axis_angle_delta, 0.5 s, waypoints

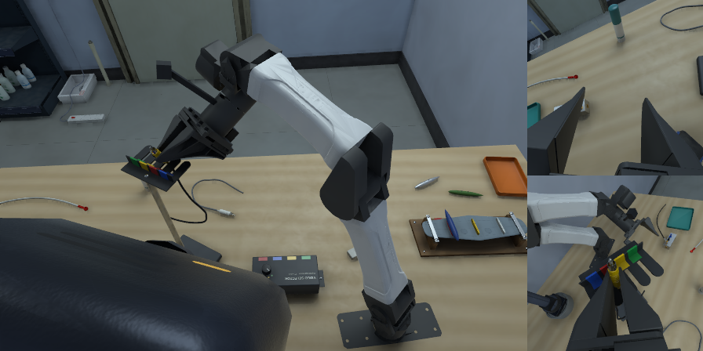R 278 87 349, -39 76 -52, 89 46 0, 11. L 282 327 118, 82 -21 -53, -47 -78 -42, 75. Camera -151 -69 759, 65 -2 -76, -11 -99 -6

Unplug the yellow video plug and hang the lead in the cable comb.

right position: 0.0 0.1 -0.5; rotation: -0.03 0.95 0.31 0.7; gripper: 0.1
